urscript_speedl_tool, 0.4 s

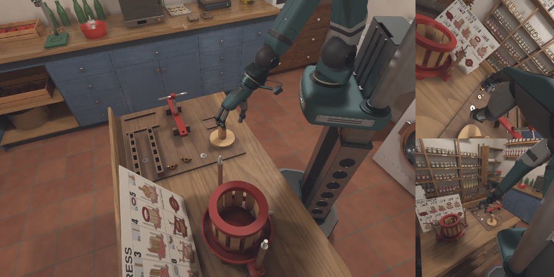R 58 543 605, -6 100 -1, -90 -6 -44, 56, tips 15 11 125, 24 82 125, 6 82 125. Base. Camera 774, -3 71 70, 100 5 0

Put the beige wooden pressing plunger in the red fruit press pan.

speedl(in_tool([-0.199, -0.055, 0.063, 0.00, -0.03, 0.48]), a=5)
rq_move(106)
set_thumb([0.000, 0.000, 0.000])
set_index([0.000, 0.000, 0.000])
set_middle([0.000, 0.000, 0.000])
set_base([0.000, 0.000, 0.000])
